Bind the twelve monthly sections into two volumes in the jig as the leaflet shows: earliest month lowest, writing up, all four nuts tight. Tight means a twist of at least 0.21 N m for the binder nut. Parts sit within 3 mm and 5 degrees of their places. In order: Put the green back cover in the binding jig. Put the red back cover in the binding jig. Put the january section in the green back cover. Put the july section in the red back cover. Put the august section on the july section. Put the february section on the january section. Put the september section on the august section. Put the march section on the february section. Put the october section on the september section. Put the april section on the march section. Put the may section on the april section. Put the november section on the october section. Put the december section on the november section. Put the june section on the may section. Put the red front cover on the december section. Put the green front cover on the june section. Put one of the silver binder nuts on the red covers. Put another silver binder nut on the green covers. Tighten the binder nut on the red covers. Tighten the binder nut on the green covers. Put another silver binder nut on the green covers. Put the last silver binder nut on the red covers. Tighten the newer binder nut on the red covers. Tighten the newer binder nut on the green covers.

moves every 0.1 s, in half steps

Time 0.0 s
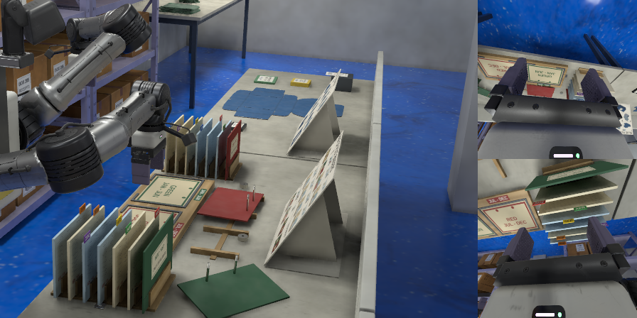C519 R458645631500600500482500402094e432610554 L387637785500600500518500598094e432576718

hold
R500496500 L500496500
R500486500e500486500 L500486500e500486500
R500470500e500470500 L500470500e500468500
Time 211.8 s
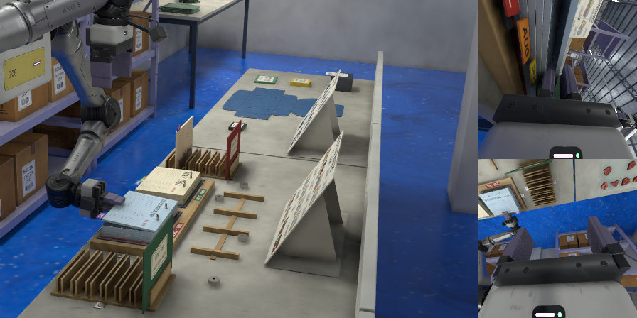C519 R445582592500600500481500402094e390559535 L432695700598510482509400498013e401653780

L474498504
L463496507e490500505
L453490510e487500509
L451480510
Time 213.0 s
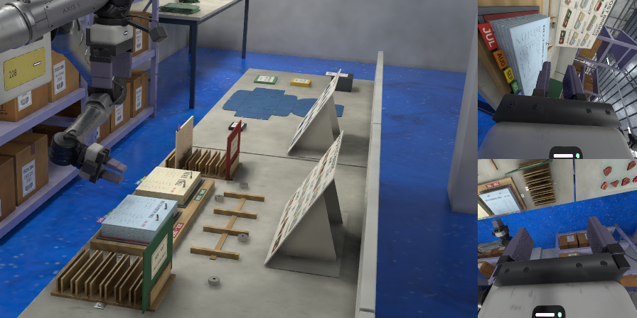C519 R445582592500600500481500402094e390559535 L432678718593534485533406492025e404636801

L574492576512498533500e531404563
L573492576512498533500e526404558
L568490577512498533500e518402552
L562486579514498533500
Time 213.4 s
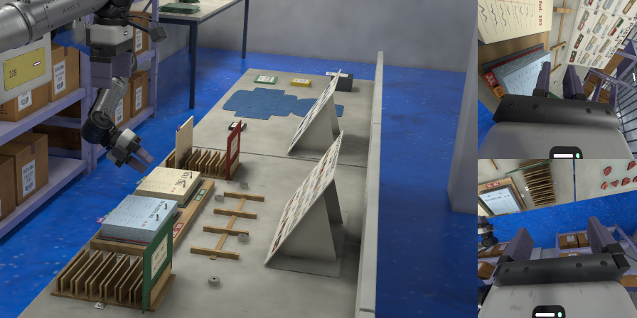C519 R445582592500600500481500402094e390559535 L446677732583555489553416486025e410616813

L556482584514496531500
L550480588514496529500
L539476593514496529500
L535474597514496529500
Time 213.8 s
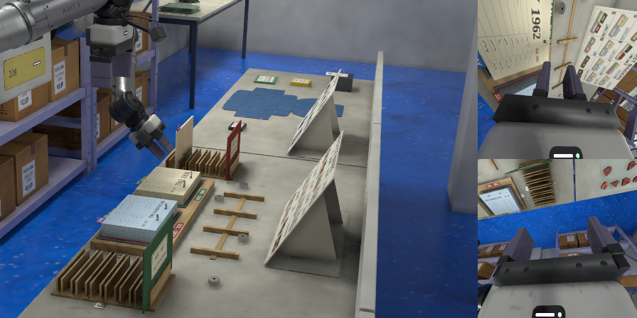C519 R445582592500600500481500402094e390559535 L458672753567574498573434480025e407596821

L533472597514496527500
L533472595514496527500
L533472595516496527500
L531472595516496527500
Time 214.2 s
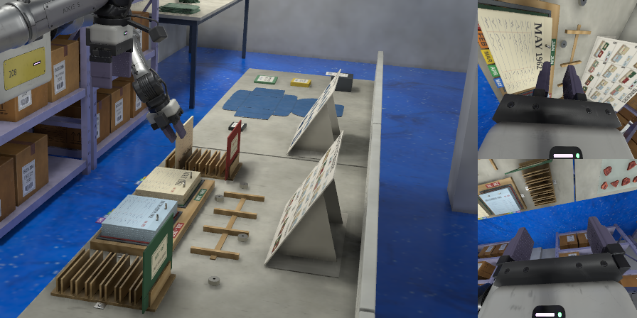C519 R445582592500600500481500402094e390559535 L465666774550586509585453476025e401582826

L529472594514498527500
L525474596512498525500
L517480600506498525500
L504486603500498526500
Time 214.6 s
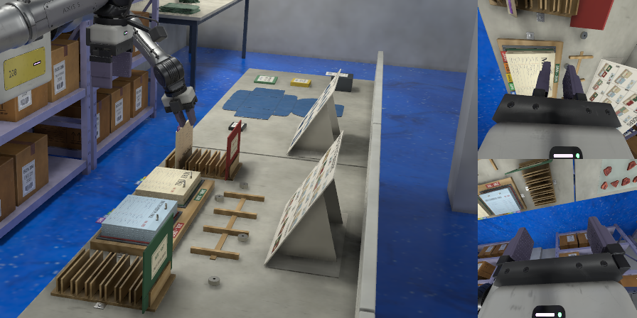C519 R445582591500600500481500402094e390559535 L469661795533593516593472475025e397576827

L494490604494498526500
L486494603490496523500
L482496605486496523500
L480498601486496521500e488496503
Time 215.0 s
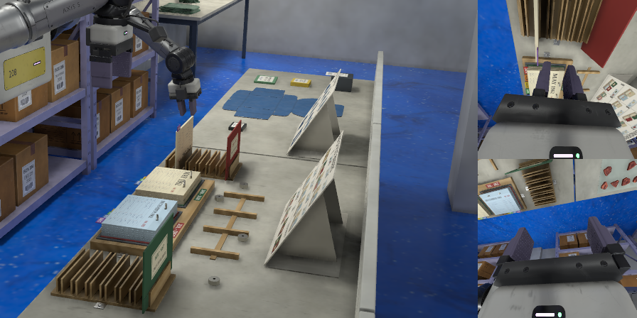C519 R445582592500600500481500402094e390559535 L467659817515598510597487478025e392570828

L483504595487496519500
L486512583489496519500
L489528561491496515500
L493546540495498510500
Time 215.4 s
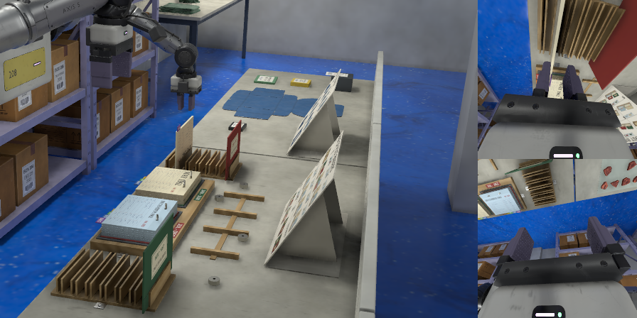C519 R445582592500600500481500402094e390559535 L464662835502600501598498482025e393573828

L496560520
L498564506
L500558500500500500500
L500548500
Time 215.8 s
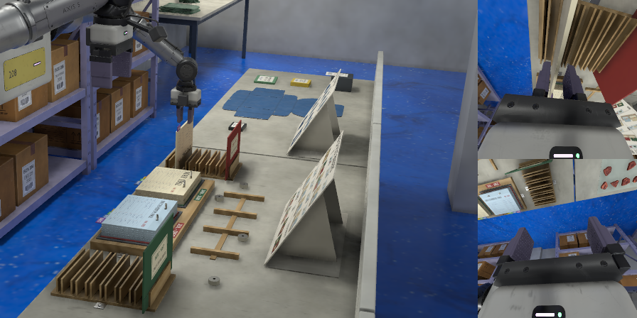C519 R445582592500600500481500402094e390559535 L463673838500600500598500482025e399579827

L500532500
L500518500
L500508500
hold
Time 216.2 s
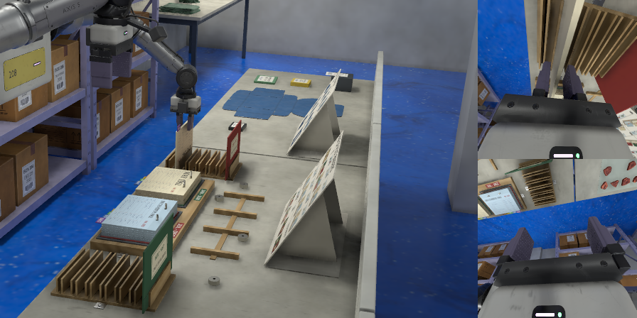C519 R445582592500600500481500402094e390559535 L463680838500600500598500482025e401582826

hold
hold
L500500500500500500475
hold
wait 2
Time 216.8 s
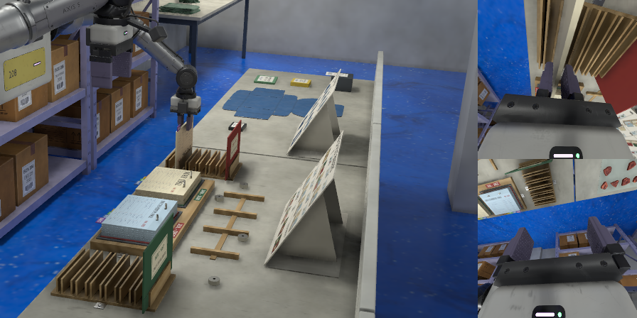C519 R445582592500600500481500402094e390559535 L463680838500600500598500482018e401582826

hold
hold
hold
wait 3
L500490500
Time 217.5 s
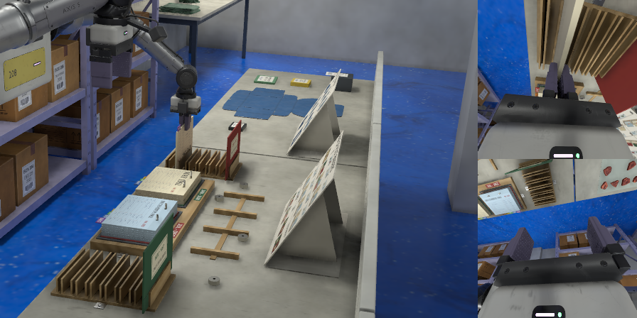C519 R445582592500600500481500402094e390559535 L463680838500600500598500482006e401582826

L500478500
L498458496
L497442488
L494430473
